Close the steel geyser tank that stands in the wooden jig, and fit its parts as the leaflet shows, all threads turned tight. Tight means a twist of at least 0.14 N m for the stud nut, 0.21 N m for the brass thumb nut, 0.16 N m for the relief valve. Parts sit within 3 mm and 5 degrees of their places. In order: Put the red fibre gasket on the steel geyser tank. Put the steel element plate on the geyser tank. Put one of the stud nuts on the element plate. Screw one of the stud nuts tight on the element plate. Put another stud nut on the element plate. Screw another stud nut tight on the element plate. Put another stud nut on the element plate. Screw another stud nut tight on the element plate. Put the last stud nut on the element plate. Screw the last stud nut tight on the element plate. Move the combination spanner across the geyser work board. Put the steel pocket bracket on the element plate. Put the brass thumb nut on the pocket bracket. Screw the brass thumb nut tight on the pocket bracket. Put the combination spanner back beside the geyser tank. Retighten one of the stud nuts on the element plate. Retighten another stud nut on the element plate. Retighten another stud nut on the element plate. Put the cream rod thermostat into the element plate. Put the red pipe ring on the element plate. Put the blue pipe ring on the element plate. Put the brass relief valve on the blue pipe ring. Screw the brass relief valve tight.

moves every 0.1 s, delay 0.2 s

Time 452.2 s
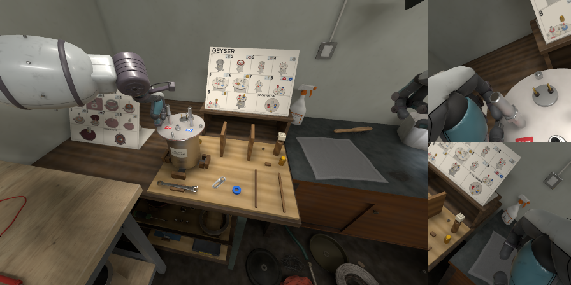C540 R619554331500600500498500600011t524536633i526580636m509554593e670529206 L447590388501600500517500401005t521460633i530425635m509444593e356518297 E511540

Lt504501500
Lt503499500i498501500
Lt502495499i500504499
Lt501492499i501508499
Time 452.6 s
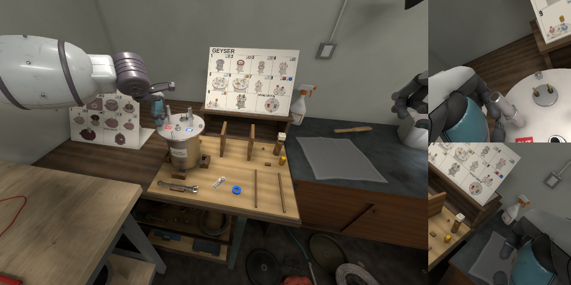C540 R619554331500600500498500600011t524536633i526580636m509554593e670529206 L447590388501600500517500401007t525462633i527425635m509444593e356518297 E511540

Lt501491498i501508498
Lt499494499
hold
hold
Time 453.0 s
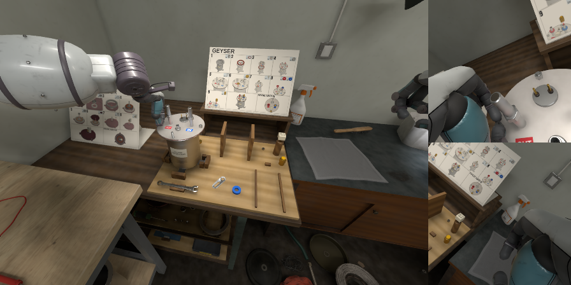C540 R619554331500600500498500600011t524536633i526580636m509554593e670529206 L447590388501600500517500401000t525457634i527429636m509444593e356518297 E511540

Lt499495498
Li501506497
hold
Lt499495498
hold
Li502506497
Lt499497499i501503498
Lt499502500i501499499
Lt499505500i501496500
Lt499505500
Li500497500
hold
